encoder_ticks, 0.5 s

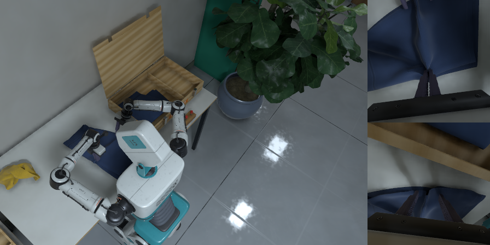R joints 74 54 -75 98 -82 82 121, 458 -206 828, -7 34 -94, -98 -19 0, 66. L joints 101 13 -104 90 101 -79 -13, 447 15 846, -1 1 -100, -100 -5 1, 5. Torso joints 285. Base. Camera -321 504 2528, 26 -52 -82, -78 -61 13
2889,2665,1190,3164,1119,2985,3421,66,3193,2198,864,3075,3195,1149,1905,5,285,0,0,2048

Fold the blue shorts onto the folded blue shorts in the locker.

2888,2656,1186,3140,1124,2998,3410,66,3194,2198,865,3075,3196,1149,1905,0,285,0,0,2048
